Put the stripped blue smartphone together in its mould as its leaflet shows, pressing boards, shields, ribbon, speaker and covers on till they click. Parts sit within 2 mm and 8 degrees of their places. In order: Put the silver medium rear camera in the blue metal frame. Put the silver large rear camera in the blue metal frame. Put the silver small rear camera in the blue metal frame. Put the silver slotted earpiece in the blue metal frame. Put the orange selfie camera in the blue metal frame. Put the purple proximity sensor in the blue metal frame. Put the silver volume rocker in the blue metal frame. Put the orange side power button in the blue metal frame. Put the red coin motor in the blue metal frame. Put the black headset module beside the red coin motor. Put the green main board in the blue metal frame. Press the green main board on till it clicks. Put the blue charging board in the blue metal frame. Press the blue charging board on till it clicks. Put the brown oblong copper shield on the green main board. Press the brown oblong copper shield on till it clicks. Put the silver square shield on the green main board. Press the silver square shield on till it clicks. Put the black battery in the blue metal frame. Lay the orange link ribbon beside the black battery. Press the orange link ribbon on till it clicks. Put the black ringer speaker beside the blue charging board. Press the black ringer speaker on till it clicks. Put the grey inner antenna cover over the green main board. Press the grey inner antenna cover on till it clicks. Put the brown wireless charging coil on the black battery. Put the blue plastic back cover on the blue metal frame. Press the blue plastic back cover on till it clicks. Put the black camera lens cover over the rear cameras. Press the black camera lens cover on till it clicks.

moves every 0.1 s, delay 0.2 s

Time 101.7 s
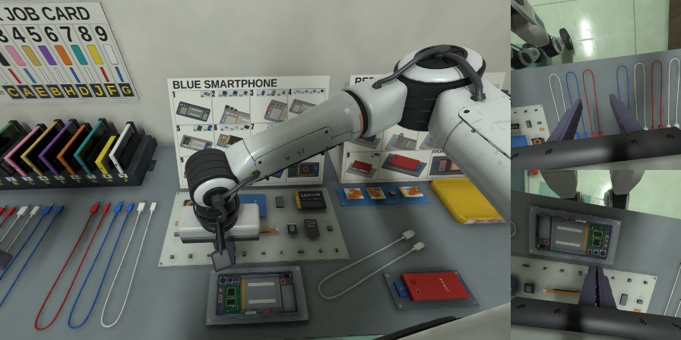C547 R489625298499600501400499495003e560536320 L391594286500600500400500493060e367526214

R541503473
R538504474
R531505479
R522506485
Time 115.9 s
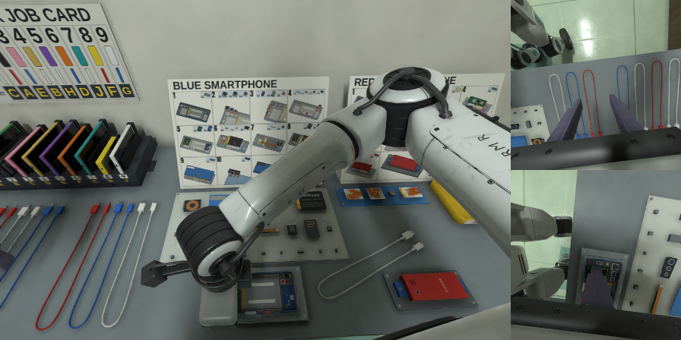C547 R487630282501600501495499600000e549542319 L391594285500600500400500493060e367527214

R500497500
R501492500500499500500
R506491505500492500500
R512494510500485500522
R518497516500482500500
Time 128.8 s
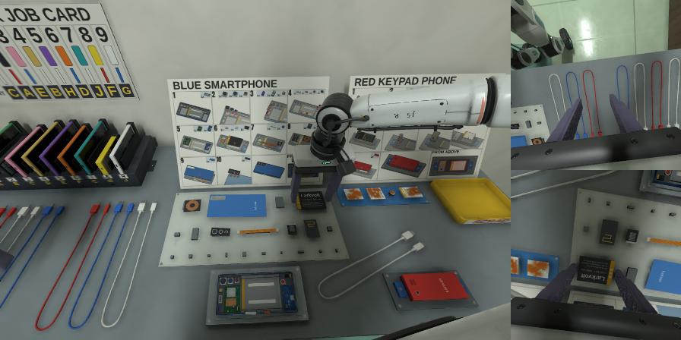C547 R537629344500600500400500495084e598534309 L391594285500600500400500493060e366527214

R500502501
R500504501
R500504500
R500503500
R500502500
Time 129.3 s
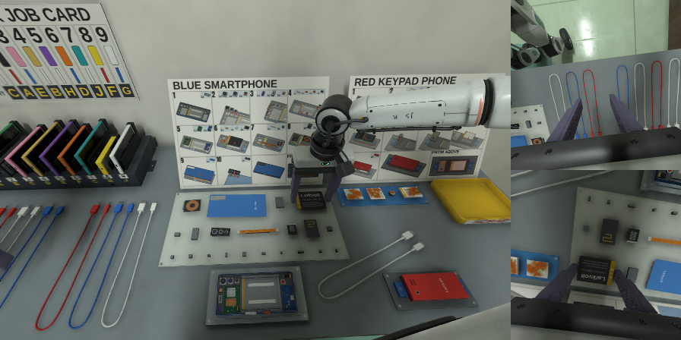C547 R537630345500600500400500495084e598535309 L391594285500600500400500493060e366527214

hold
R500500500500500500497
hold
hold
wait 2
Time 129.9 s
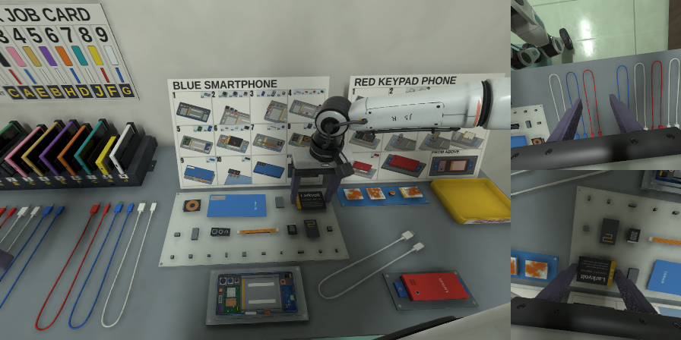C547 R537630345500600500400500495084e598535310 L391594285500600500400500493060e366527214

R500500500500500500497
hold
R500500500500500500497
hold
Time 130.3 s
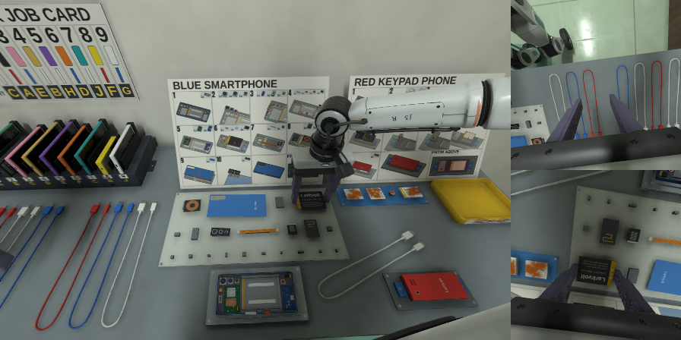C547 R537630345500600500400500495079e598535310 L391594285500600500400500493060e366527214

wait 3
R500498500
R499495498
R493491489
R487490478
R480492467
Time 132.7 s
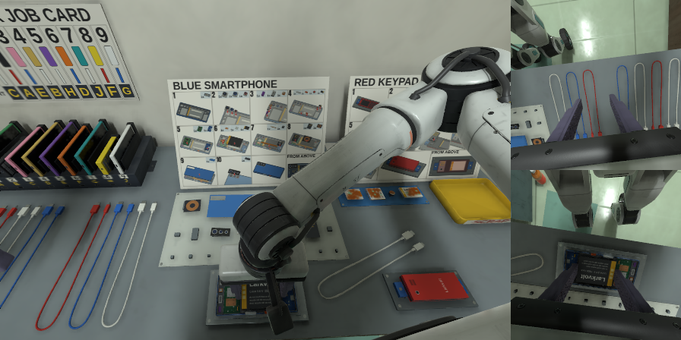C547 R502629286500600501400500495078e565537319 L391594285500600500400500493060e366527214

hold
hold
R500501501
R500502501
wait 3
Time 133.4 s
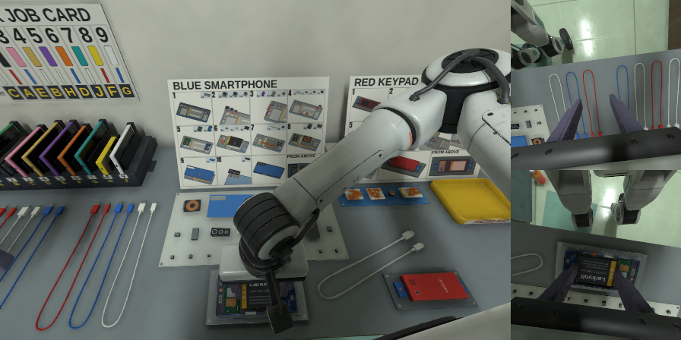C547 R502629286500600500400500495078e565537319 L391594285500600500400500493060e366527214

hold
hold
R500500500500500500503
hold
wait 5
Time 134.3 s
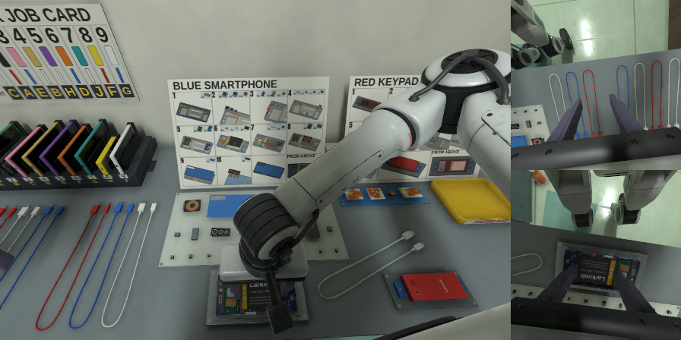C547 R502629286499600500400500495081e565537319 L391594285500600500400500493060e366527214

R500497500e499494500
R500494502
R500493511
R499493523500500500528
R498495534
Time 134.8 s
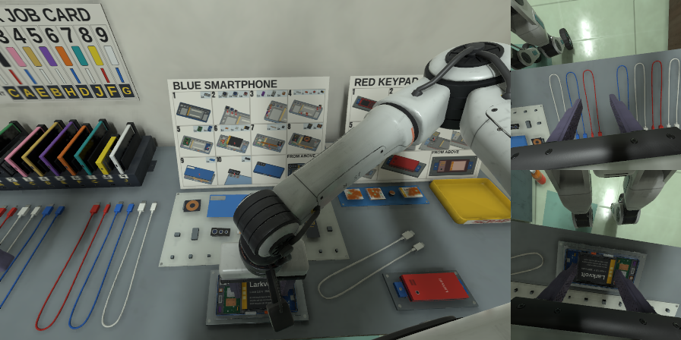C546 R502627288500600501400500495081e566535319 L391594285500600500400500493060e367527214

R498498542
R499500545
R499501545
R498502542
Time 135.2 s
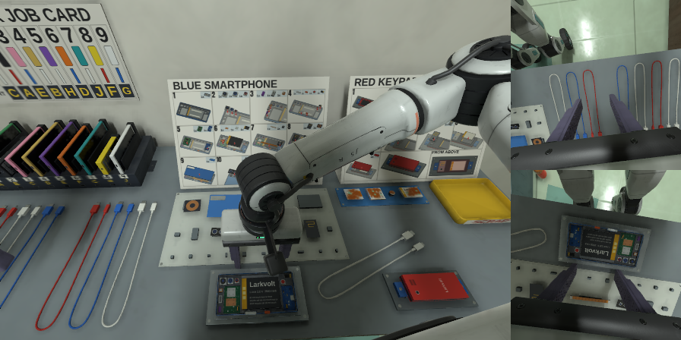C547 R502626305500600500400500495098e572534319 L391594285500600500400500493060e366527214

R499504536
R499505526
R499506516
R499504508
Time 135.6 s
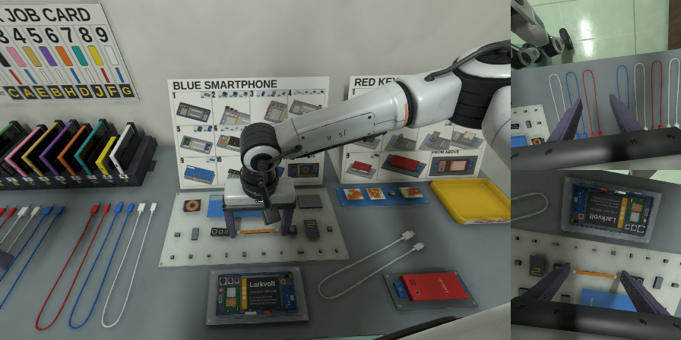C547 R501628320500600500400500495109e572535318 L391594285500600500400500493060e366527214

hold
hold
hold
R500501499500499500500
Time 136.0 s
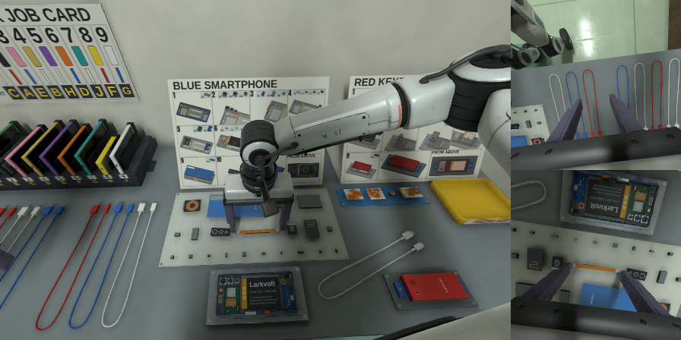C547 R501629322499600500400499495109e572536319 L391594285500600500400500493060e366527214

R500504499
R500505499500499500500
R500504500
R500504500
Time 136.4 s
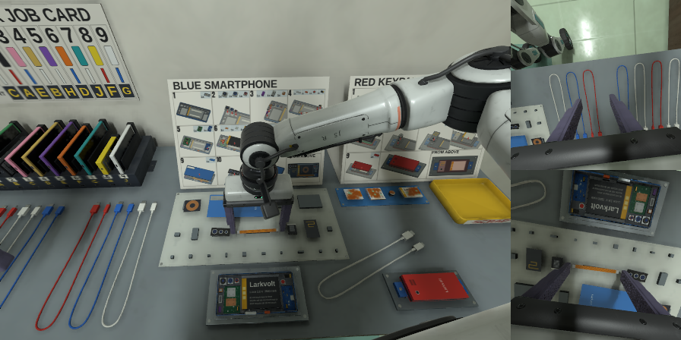C547 R501630322499600500400499493109e572537319 L391594285500600500400500493060e366527214

R500504500
hold
hold
R500500500500500500497
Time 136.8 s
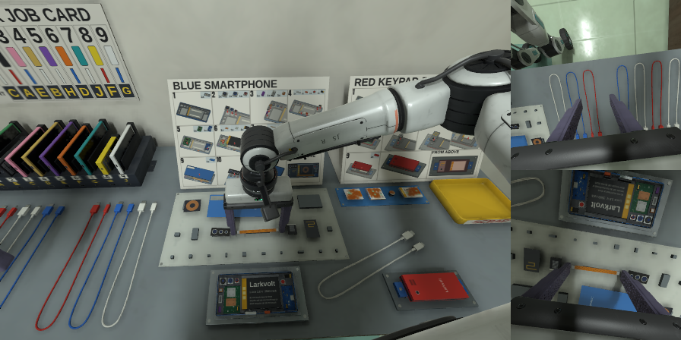C547 R501631322499600500400500493109e572537319 L391594285500600500400500493060e366527214

hold
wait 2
R500500500500500500497
hold
R500500500500500500497
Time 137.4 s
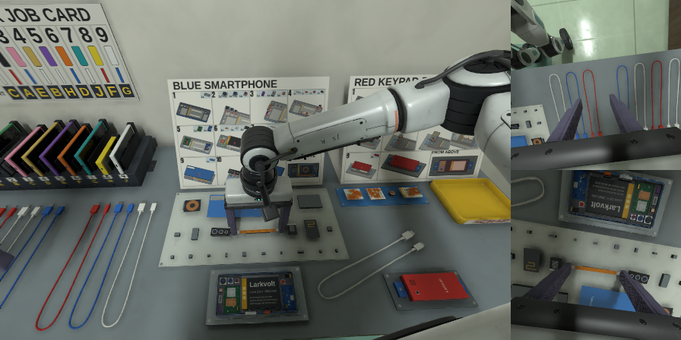C547 R501631322500600500400500493104e571537319 L391594285500600500400500493060e366527214

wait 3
R500497500
R500493498
R501490489e500492500
R501490477e501490499 Le500501501
R501492464
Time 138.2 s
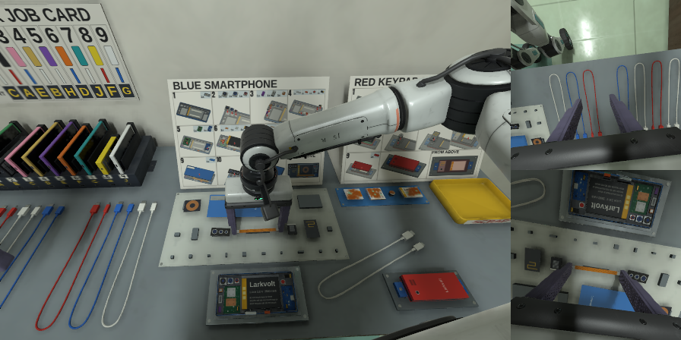C547 R501630321499600500400500493103e572536319 L391595285500600500400500493060e366526214

R502494455
R502495453500501500500
R503499452
R503501452
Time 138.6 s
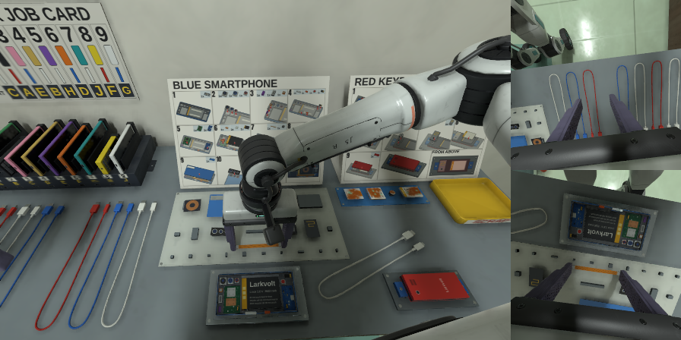C547 R502626305499600501400499493103e571533319 L391594285500600500400500493060e366527214

R502502455
R502504464e483502502
R501505474e484502501
R500505486e493506501
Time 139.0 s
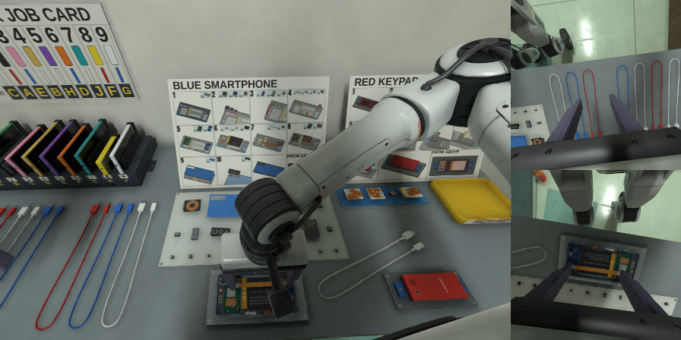C547 R503626285499600501400499494103e564535319 L391594285500600500400500493060e366527214

R500506495e497507500
R500503500499501500500e501502500
hold
hold
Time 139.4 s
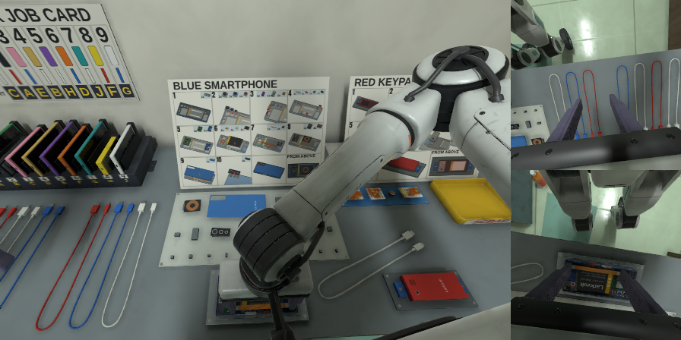C547 R503629280499600501400500494103e562537319 L391595285500600500400500493060e366527214

hold
R500501500
R500502500
R500503500
R500503500
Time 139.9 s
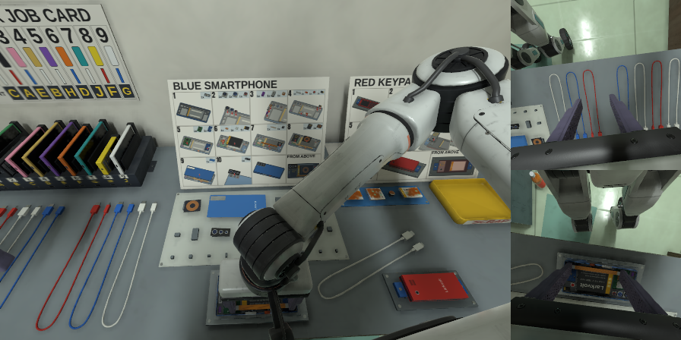C547 R503629280500600500400500495103e562537320 L391595285500600500400500493060e366527214

hold
R500502500500500500504
hold
hold
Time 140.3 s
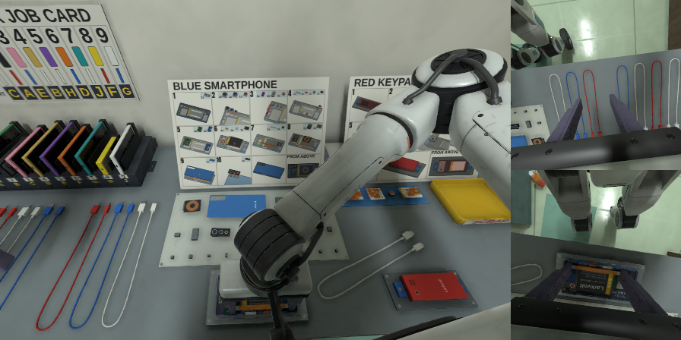C546 R503630280499600500400499495103e562537320 L391595286500600500400500493060e366527214

hold
hold
hold
hold
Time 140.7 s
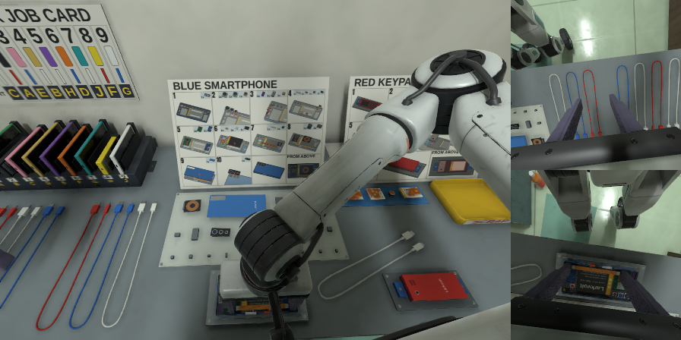C547 R503630280499600500400499495107e562538319 L391595285500600500400500493060e366527214

hold
R500498500
R500496500
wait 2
R501500500500500500480
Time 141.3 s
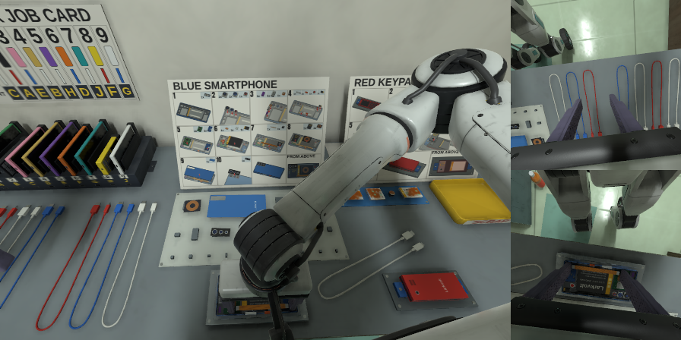C547 R503629280499600500400499495107e562537320 L391595285500600500400500493060e366527214

hold
R500500500
hold
hold
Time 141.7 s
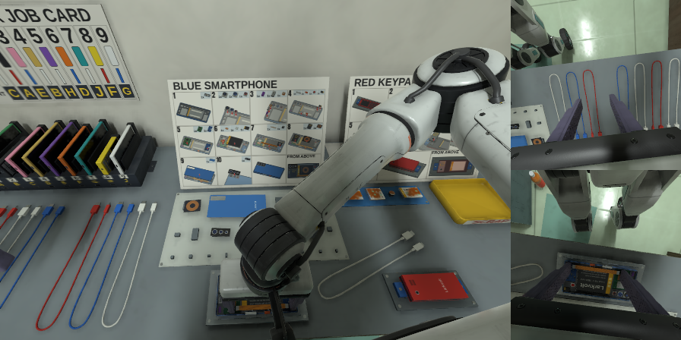C547 R503629280499600500400499495099e563537320 L391595285500600500400500493060e366527214

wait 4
R500501500
R500503500
R500505500
R500507500
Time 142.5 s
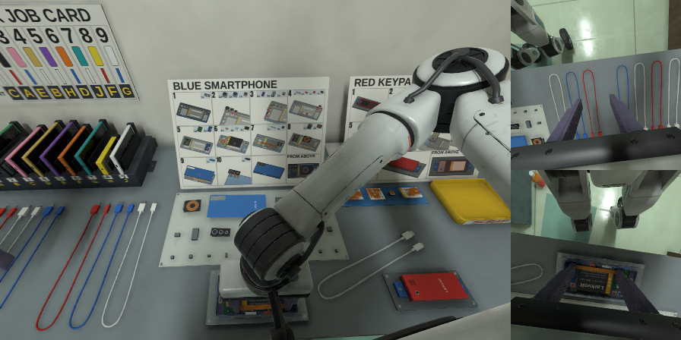C547 R503629280499600500400499495087e562537320 L391595285500600500400500493060e366527214

R500509500
R500511500
R500511500500500500500
hold
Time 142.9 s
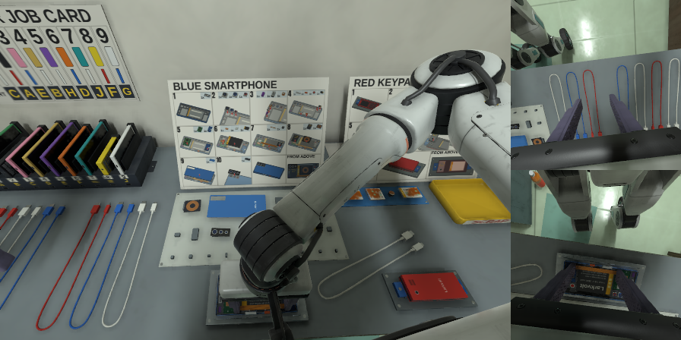C546 R503630280500600500400500495087e562538320 L391595286500600500400500493060e366527215

R500508500
R500506500
R500503500
R500502500
hold
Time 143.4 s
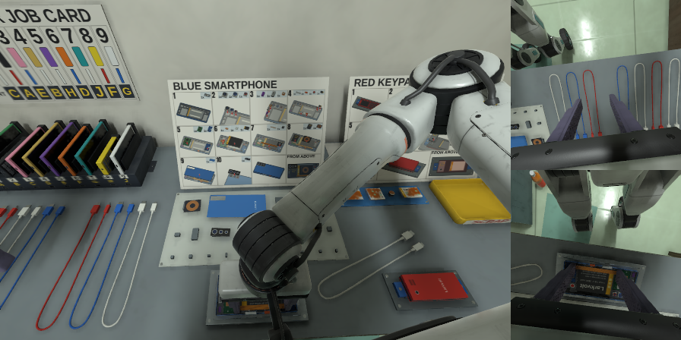C546 R503630280500600500400500495087e562538320 L391595285500600500400500493060e366527214

R500501500
hold
hold
R500498500
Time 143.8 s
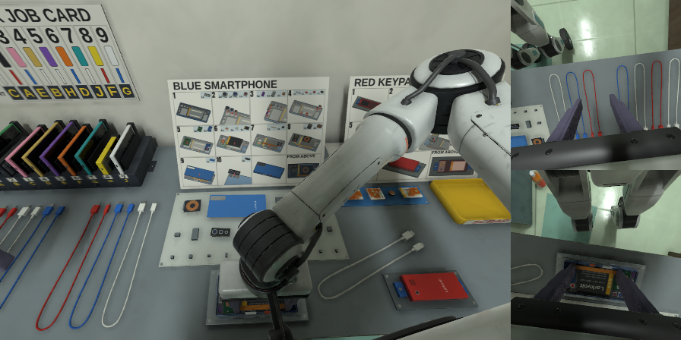C547 R503630280500600500400500495087e562538320 L391595285500600500400500493060e366527214

R500494501500501500500
R502493505500508500500
R505494510500515500460
R507496515500518500460
R508497519500519500460
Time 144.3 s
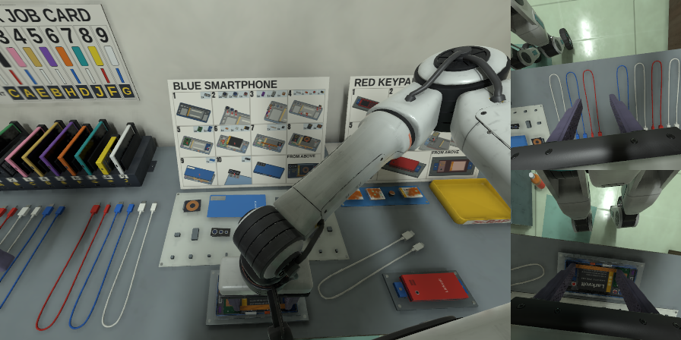C546 R503628281500600500400500500087e563537320 L391595286500600500400500493060e367527214

R509498520500519500500
R509499520500519500460
R509500520501518500500
R509500520501518500500e515498496
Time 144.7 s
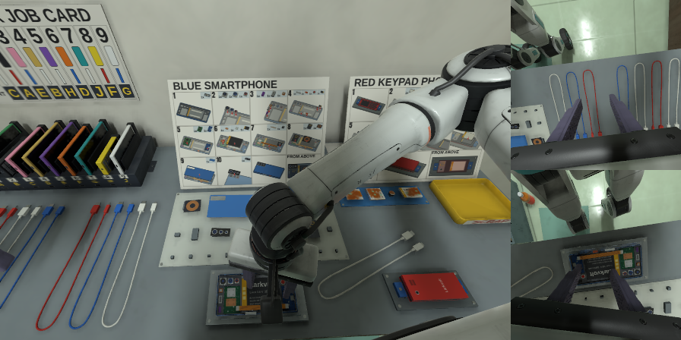C547 R507626288500600500404500528051e572536319 L391595285500600500400500493060e366527214

R509500520500519500500e516496496 Le500500500
R510499520500519500500
R510500520500518500500
R510502520500518500500
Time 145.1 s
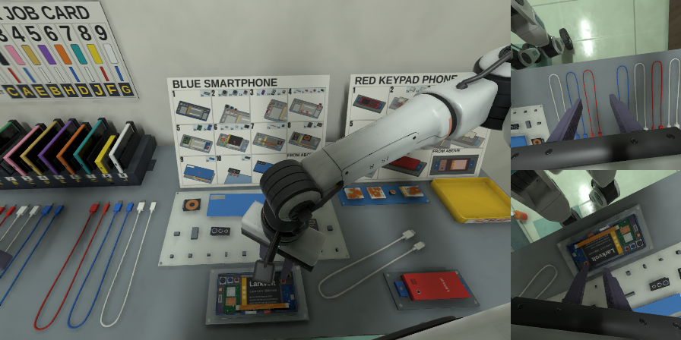C547 R511626298500600500418500557033e581535316 L391594285500600500400500493060e367527214

R509501520500519500500
R509500520500519500500
R509501519500518500500
R509501520501518499500
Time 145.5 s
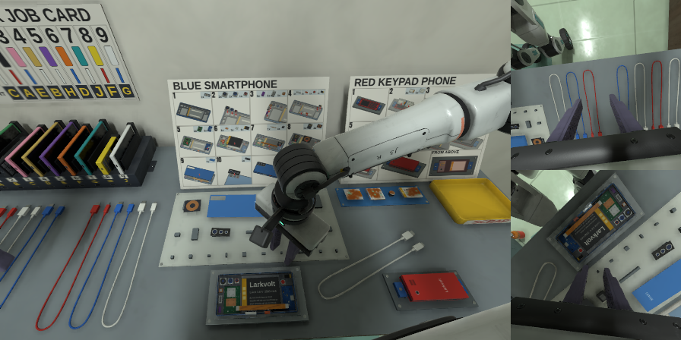C547 R515626306500600500434500575033e586535315 L391595285500600500400500493060e366527214

R509502520501519499500
R509502520500519500500
R509503518500519500500
R507503516500519500500
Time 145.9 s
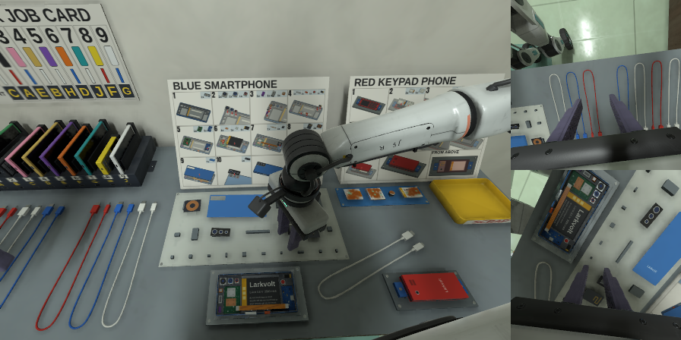C547 R519627315501600501458500591033e590536313 L391595285500600500400500493060e366527214

R505504511501518500500e501500499
R503504506501517500500e500499500
R501502503500511500500
hold
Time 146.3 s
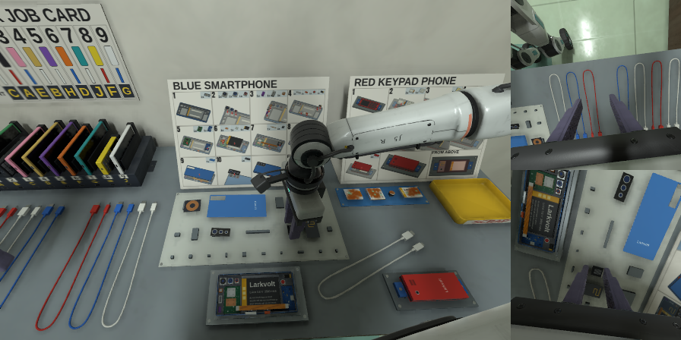C547 R522628321501600500486500599033e592537312 L391594285500600500400500493060e366527214

hold
R500500500
hold
R500502500
R500504500
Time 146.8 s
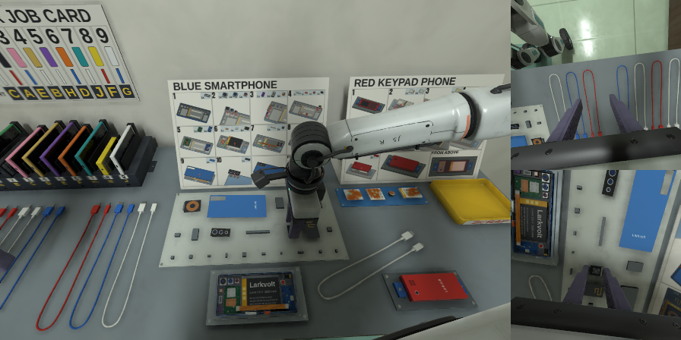C547 R522629322501600500495500600033e592537312 L391595285500600500400500493060e366527214

R501504500
R500503500
R500502500
hold
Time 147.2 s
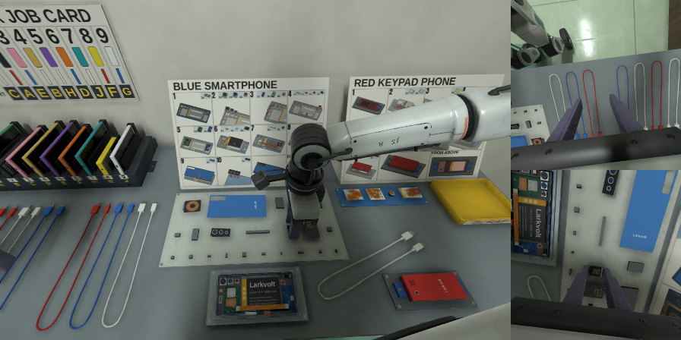C547 R522630322501600500495500600033e592538312 L391595285500600500400500493060e366527214

hold
R500500500500500500497
hold
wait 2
R500500500500500500497
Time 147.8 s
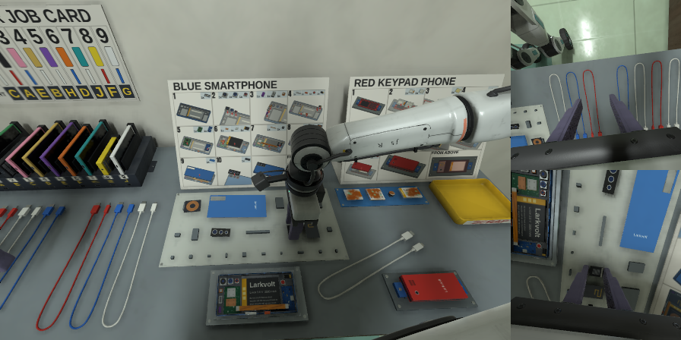C547 R522631322501600500495500600030e592538312 L391595285500600500400500493060e366527214

hold
R500500500500500500497
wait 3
R500497500
R500494498
R498491491
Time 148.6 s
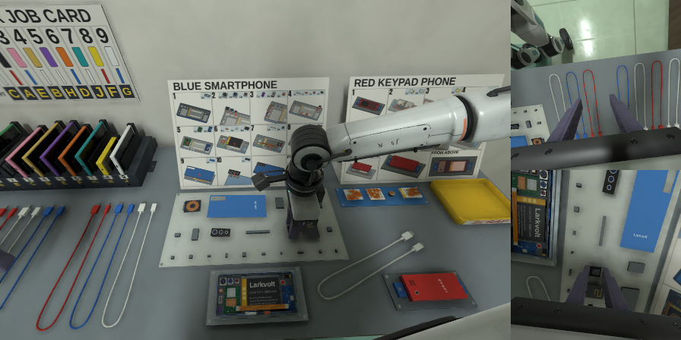C547 R522631322501600500495500600027e592538312 L391595285500600500400500493060e366527214

R497490481
R495492469
R493494461
R492497458
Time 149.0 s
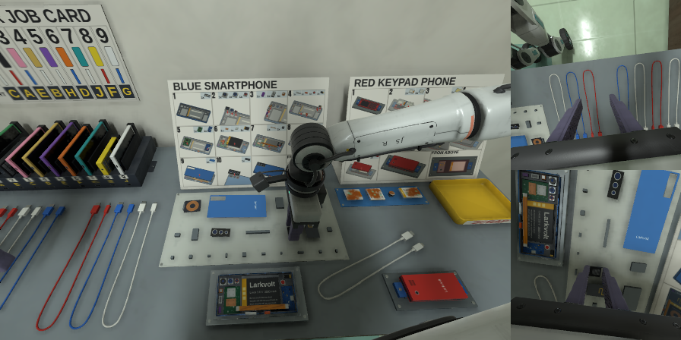C547 R521627316501600500495500600027e593537312 L391595285500600500400500493060e366527214

R493499458500500500500e487501505
R493501458e485500507
R493502460
R494504468
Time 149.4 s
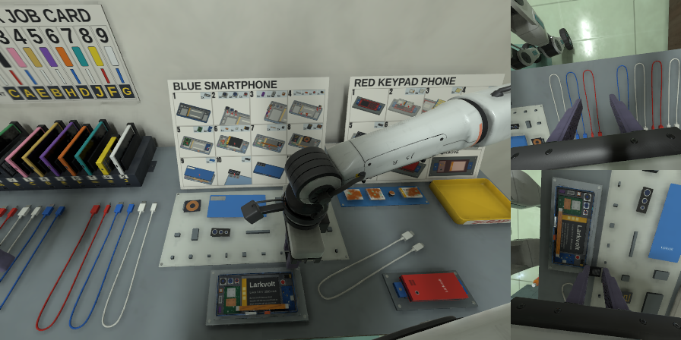C546 R519625300500600501495499600027e589536314 L391594285500600500400500493060e366527214

R497507478
R499507489
R499506496
hold
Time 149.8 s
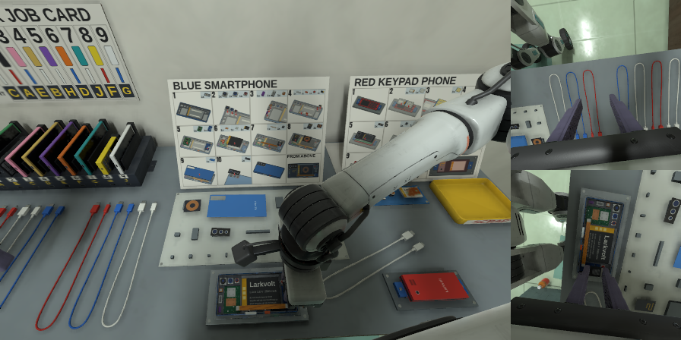C547 R516627287501600501495499600027e582539316 L391594285500600500400500493060e367527214

hold
hold
R500501501
R500503501
hold
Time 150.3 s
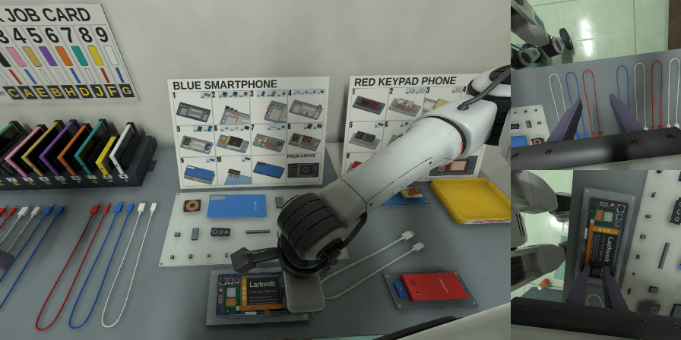C547 R516629285500600500495500600027e581540317 L391594285500600500400500493060e366527214

R500501501500500500504
hold
R500500500
hold
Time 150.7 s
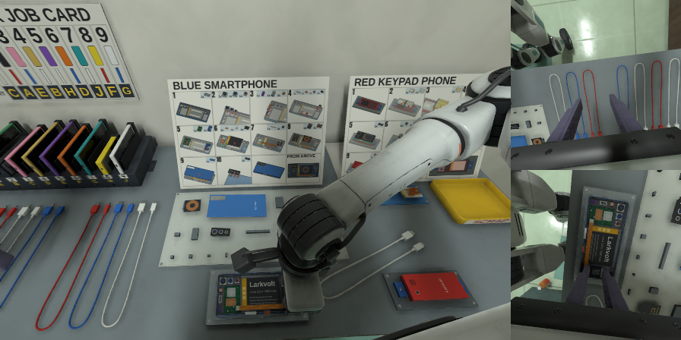C547 R516629286501600500495500600027e581541316 L391594285500600500400500493060e366527214

hold
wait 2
R500498500
R500497500
hold
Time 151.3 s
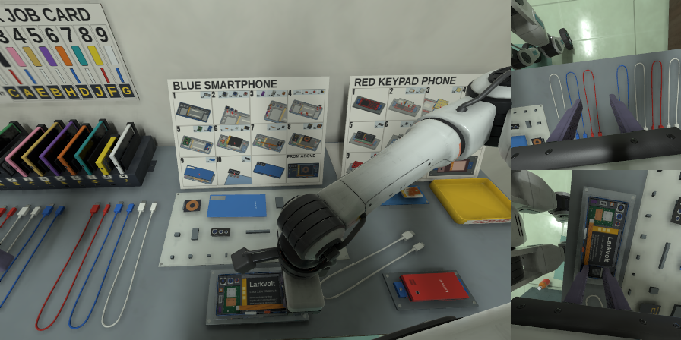C547 R516629286500600500495500600031e581541316 L391594285500600500400500493060e366527214

hold
R500500500500500500469
hold
hold
R501500500
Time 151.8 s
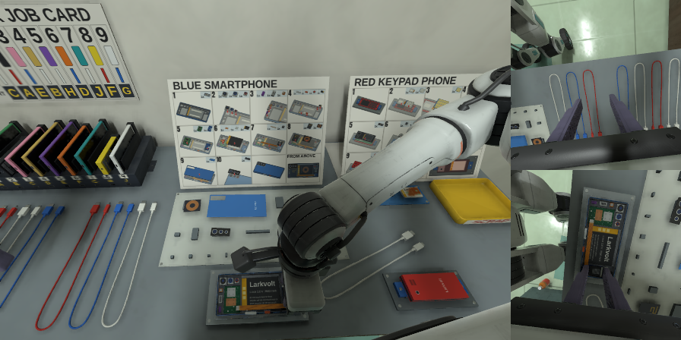C547 R516629286500600500495500600031e581540316 L391594285500600500400500493060e366527214

hold
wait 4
R500501500
R500503500
R500505500
